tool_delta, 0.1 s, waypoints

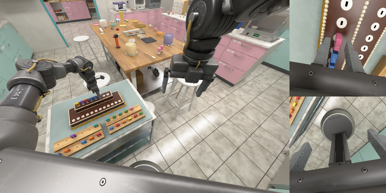R 129 251 235, 0 100 0, 99 0 -13, 110. L -388 608 535, -1 100 0, 50 0 -86, 29. Camera 749, 0 77 64, 100 0 0

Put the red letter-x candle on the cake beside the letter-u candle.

R499500500 L521533483500501499499
